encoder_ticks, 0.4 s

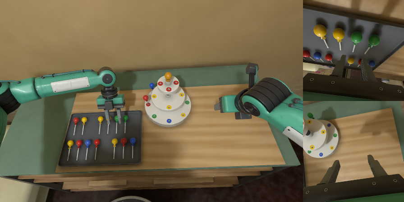R joints 121 57 -119 113 89 -60 36, 612 -277 243, 41 14 -90, 33 -94 0, 70. L joints 80 39 -92 92 113 -91 71, 518 162 71, -51 -18 -84, 33 -94 0, 38. Torso joints 606. Base. Camera 246 -153 763, 51 22 -83, 31 -95 -7
3426,2701,698,3333,3060,1362,2457,70,2955,2488,996,3093,3331,1008,2857,38,606,0,0,2048

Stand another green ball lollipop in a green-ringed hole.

3426,2701,698,3333,3060,1361,2457,70,2942,2487,994,3081,3335,1009,2849,38,606,0,0,2048
